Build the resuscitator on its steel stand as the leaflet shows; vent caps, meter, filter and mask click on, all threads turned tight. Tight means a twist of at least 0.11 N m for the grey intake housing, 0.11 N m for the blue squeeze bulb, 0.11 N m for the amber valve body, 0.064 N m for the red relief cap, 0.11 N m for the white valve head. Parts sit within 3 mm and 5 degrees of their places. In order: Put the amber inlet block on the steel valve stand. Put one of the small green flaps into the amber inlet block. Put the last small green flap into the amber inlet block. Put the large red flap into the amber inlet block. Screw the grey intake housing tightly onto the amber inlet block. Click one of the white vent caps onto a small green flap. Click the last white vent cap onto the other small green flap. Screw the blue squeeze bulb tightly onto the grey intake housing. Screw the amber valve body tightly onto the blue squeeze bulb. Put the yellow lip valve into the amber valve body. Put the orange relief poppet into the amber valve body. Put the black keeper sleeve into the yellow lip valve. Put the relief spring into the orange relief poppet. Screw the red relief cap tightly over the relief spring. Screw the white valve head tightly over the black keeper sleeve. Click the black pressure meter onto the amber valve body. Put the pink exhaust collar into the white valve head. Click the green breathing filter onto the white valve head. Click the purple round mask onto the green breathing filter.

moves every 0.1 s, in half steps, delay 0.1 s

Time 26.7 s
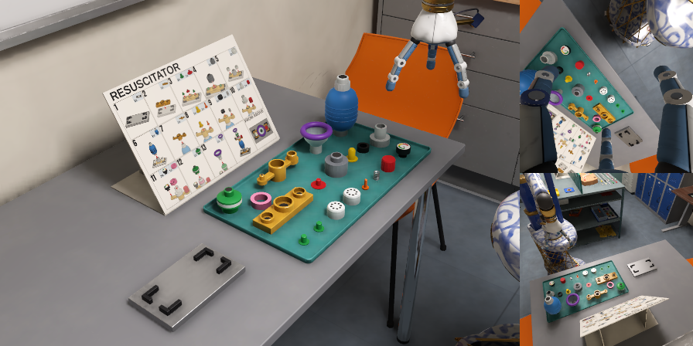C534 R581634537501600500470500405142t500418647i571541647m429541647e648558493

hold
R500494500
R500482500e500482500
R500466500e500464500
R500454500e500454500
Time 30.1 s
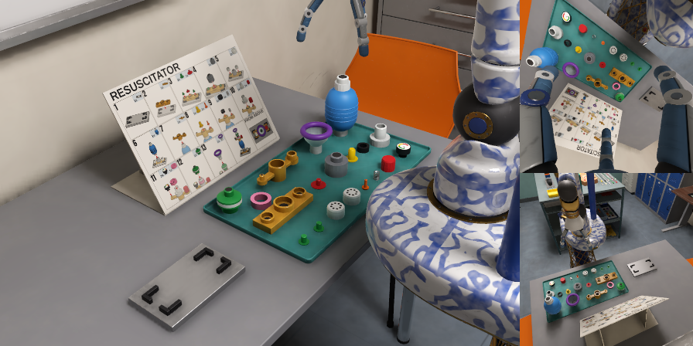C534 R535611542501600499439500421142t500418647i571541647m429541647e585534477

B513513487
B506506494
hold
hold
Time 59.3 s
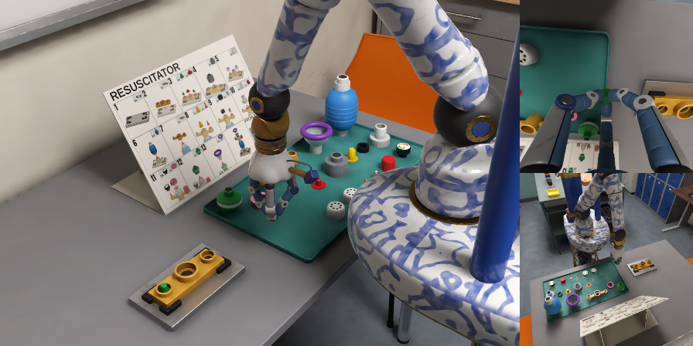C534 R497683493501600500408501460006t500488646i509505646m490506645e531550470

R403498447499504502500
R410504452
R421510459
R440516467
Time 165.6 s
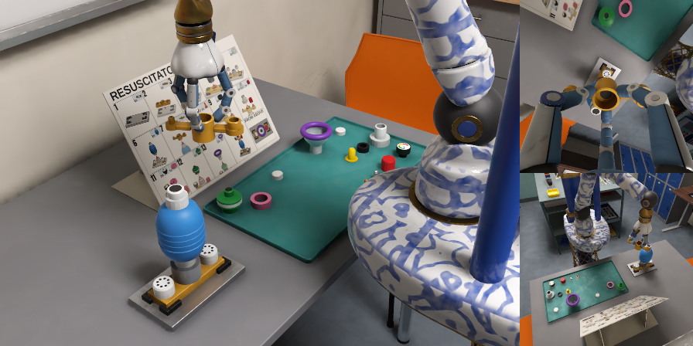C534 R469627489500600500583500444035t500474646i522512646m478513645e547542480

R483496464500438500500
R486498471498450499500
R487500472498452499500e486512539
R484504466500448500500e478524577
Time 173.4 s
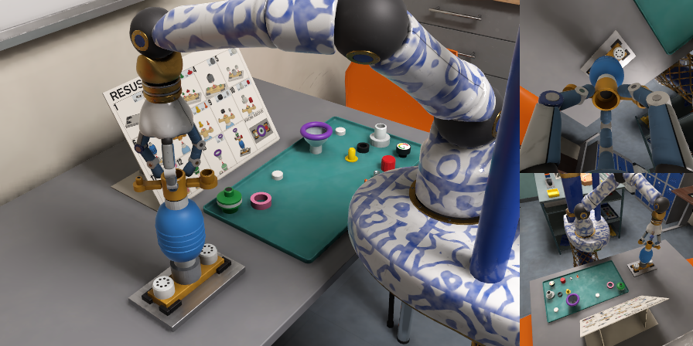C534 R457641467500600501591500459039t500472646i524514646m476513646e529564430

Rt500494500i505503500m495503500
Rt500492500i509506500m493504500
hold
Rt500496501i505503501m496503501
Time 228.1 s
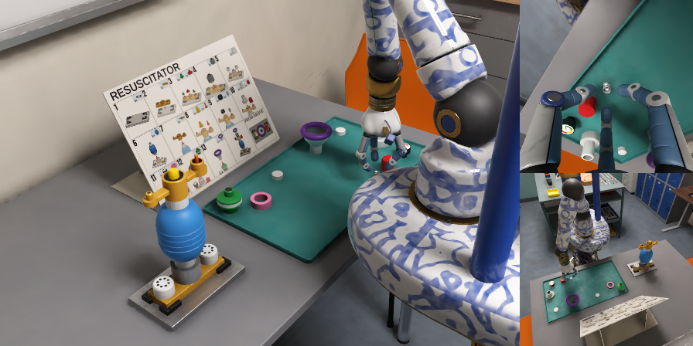C534 R563695553501600500411501546037t500473647i523513646m477513646e548558520

hold
hold
hold
R500506500499498502500t500503500i498499500m502499500
R498512499t500505500i496498500m504498500
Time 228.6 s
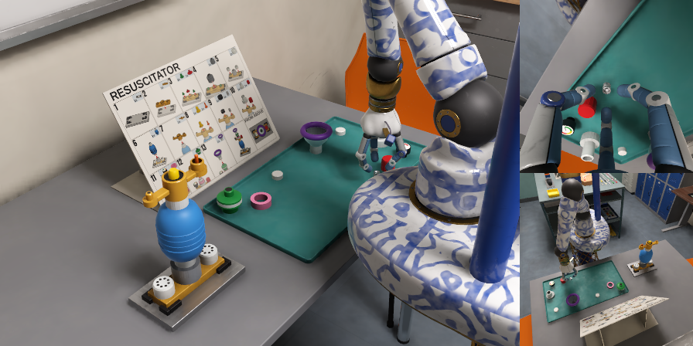C534 R563695553501600500411501546037t500473647i523513646m477513646e548558521

R500518500t500505500
R498522499t500505500i496498500m504498500
R500520500t500505500i496498500m504498500e499516516
R501516498t500505500i496498500m504498500
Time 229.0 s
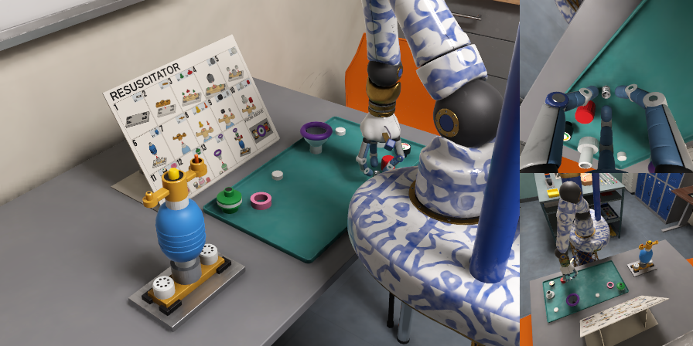C534 R562699553500600500411500545028t500479647i519511646m480512646e550560524

Rt500505500i496498500m504498500
Rt500505500i496497500m504497500
Rt500505500i496497500m504497500
Rt500505500i496497500m504497500
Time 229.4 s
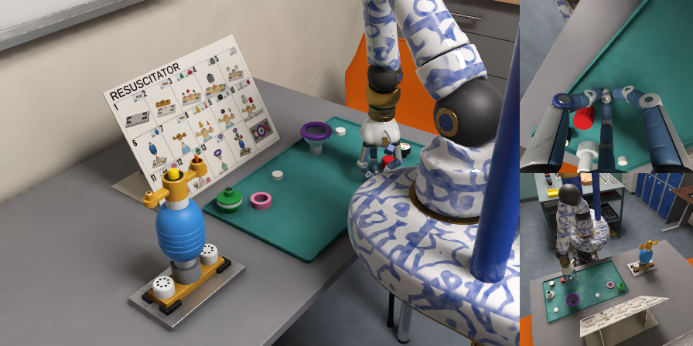C534 R563701553500600500411500545017t500485647i515509646m485509646e550562526

Rt500505500i496498500m504498500
Rt500501499i499499499m501500499
Rt500505497i493496496m507496496
Rt500510494i487492492m513492492
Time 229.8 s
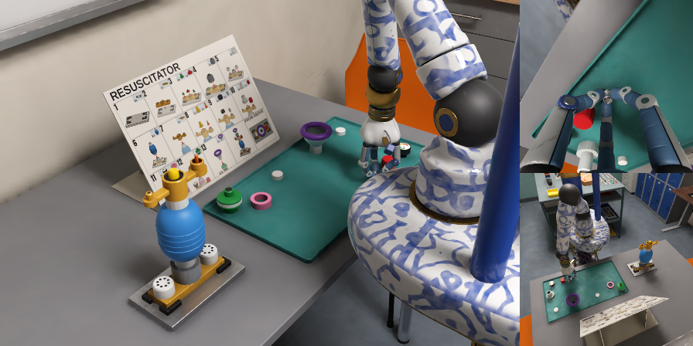C534 R562701553500600500411500545011t500488647i513508647m487507647e550562526

Rt500513493i483490490m516491490
R500492500m515492491
R500482500
R498464499
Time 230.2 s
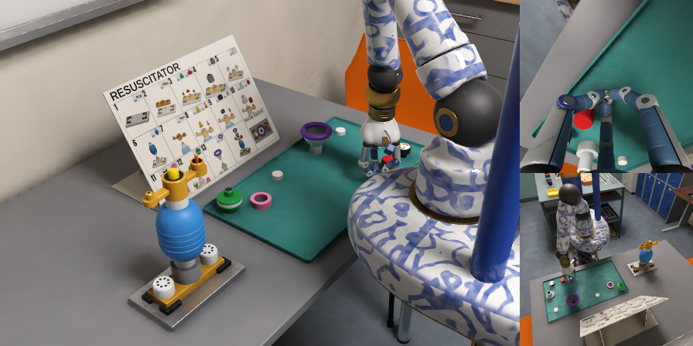C534 R562700553500600500411500545008t500490646i512507646m489506645e549561525

R497446498m514493492
R490428493
R483416486
R472404477
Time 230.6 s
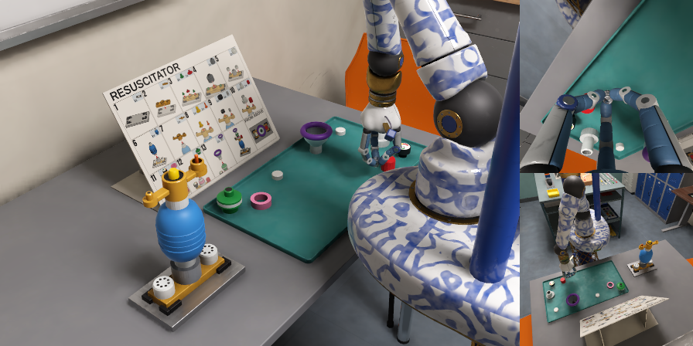C534 R562689552500600500411500545008t500490646i512507646m489506645e548555516

R463404468
R453408462497500501500
R445412456e531460403
R438418452
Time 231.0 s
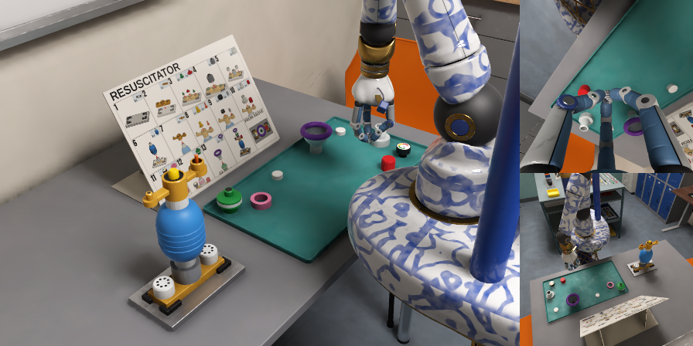C534 R554669546500600500411500545008t500490646i512507646m489506645e550543495

R433424446
R431430444
R428434442
R425438440
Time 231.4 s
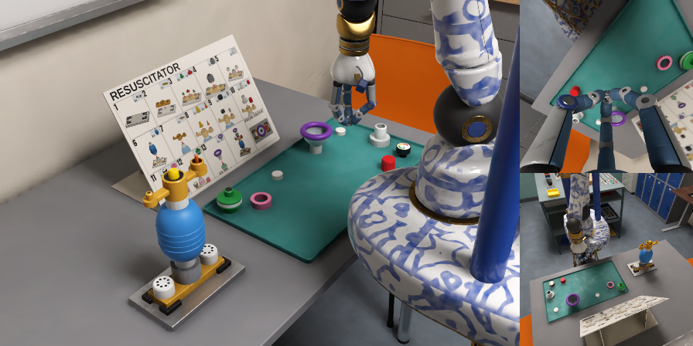C534 R541653536500600500411500545008t500490646i512507646m489506645e563536479

R421444438497502501500
R421448438
R418450436
R417454433
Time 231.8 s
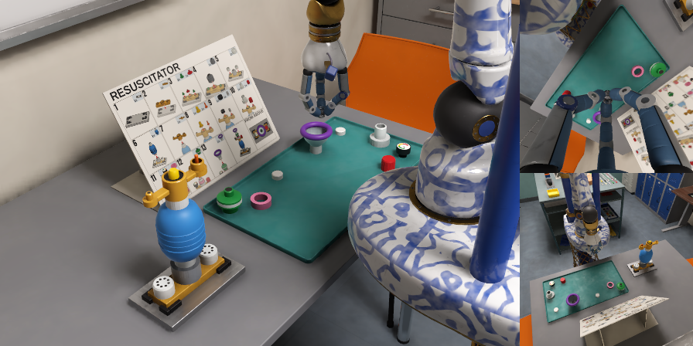C534 R524641523501600500411501546008t500490646i512507646m489506645e576534478

R416458432
R417464433i483490489m514494492
R415466433
R414470431
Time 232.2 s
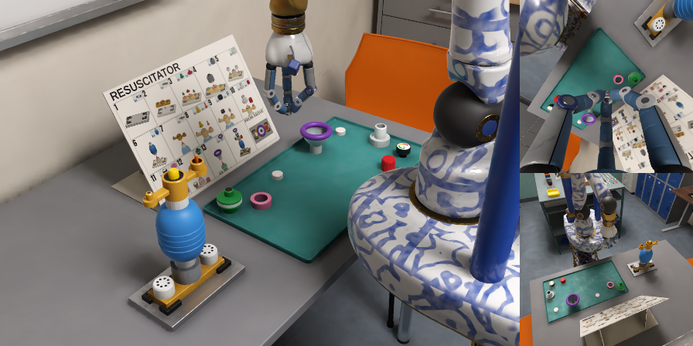C534 R507632509501600500411501546008t500490646i512507646m489506645e572535475

R414474431
R414480431e440514460
R414484431
R414490431
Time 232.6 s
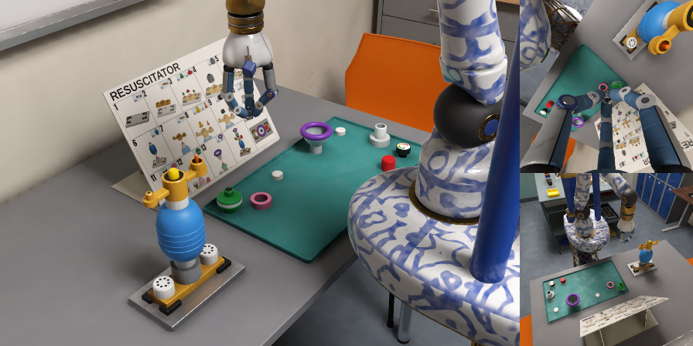C534 R488626495501600500411501546008t500490646i512507646m489506645e560537468

R421498438
R433510448
R448520458
R468526476
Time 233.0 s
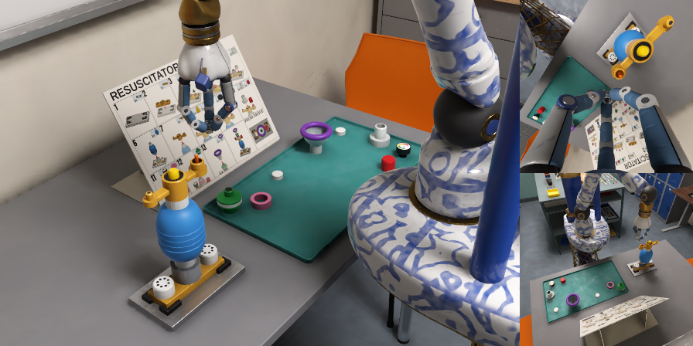C534 R472626481501600500411501546008t500490646i512507646m489506645e547542461

R485526490
R495520497
R498514499
R500506500
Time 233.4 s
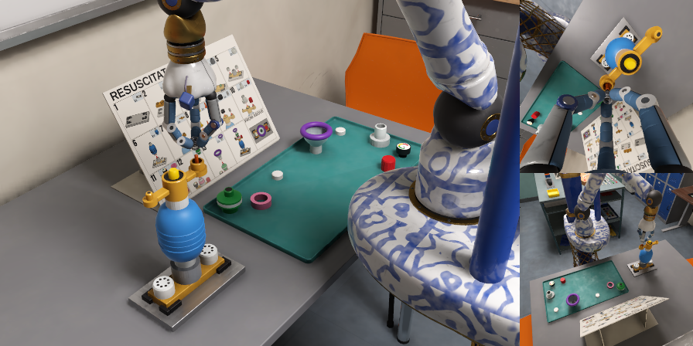C534 R467631478501600499411501546008t500490646i512507646m489506645e542544458

hold
hold
hold
hold
R503504499503500499500
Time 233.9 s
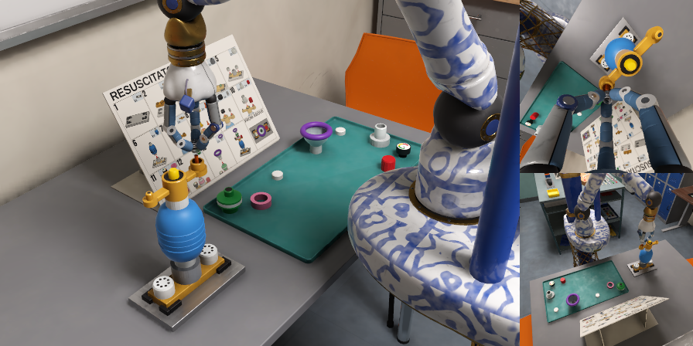C534 R467632478500600499411500546008t500490646i512507646m489506645e542544458

R503510499507500500500
R502516497514500500500
R499518497519500501500
R501516496522500500500t501511494m514495492
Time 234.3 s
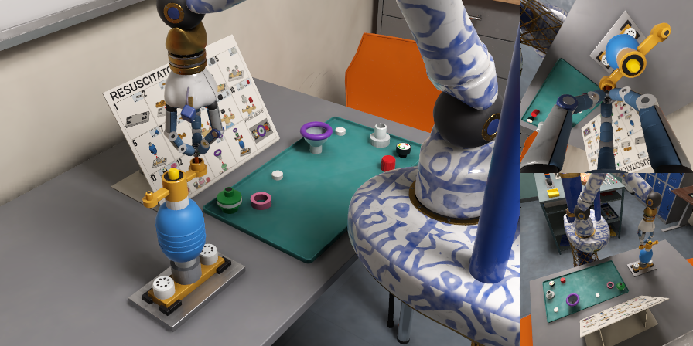C534 R467634478500600507411497546008t500490646i512507646m489506645e542544457

R501512496521500502500
R499508497513500502500
R500504500
R500502500496500499500
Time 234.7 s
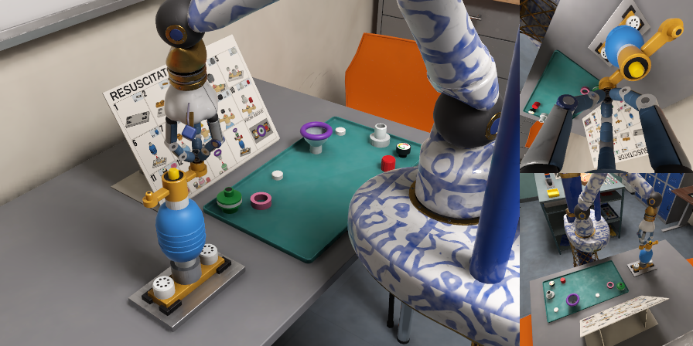C534 R467637477500598518411491545008t500490646i512507646m489507645e542545452

R501500498488500499500
R501500503481500499500
R500502507477500499500
R500504507479500498500
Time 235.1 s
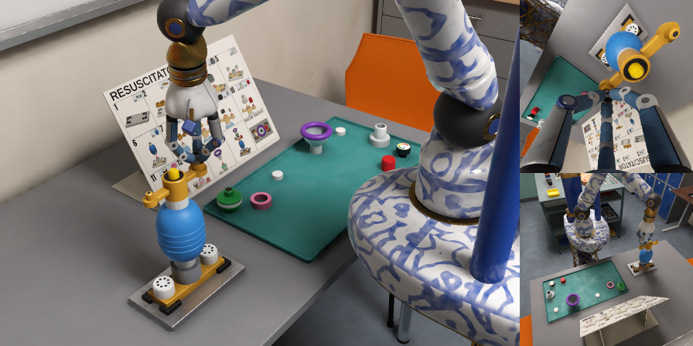C534 R467637477500600508411496546008t500490646i512507646m489507645e542545454

R499506504487500498500
R501506503493500500500
hold
hold
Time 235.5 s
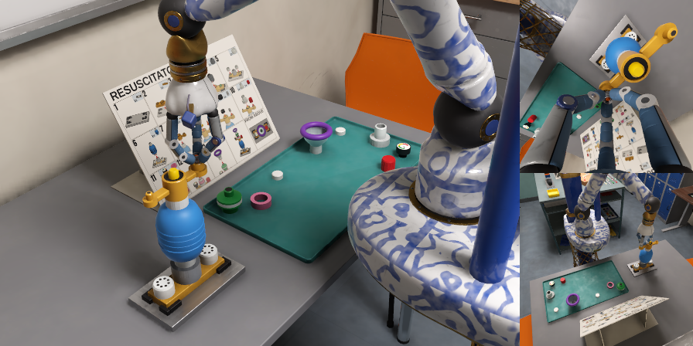C534 R467638478501600500411501546008t500490646i512507646m489507645e540545458

R500498500
Rt501508496i486493492m510495495
Rt500503499i495497498m504498499
Rt500499500i501500500m499500500
Rt500499500i501500500m499501500
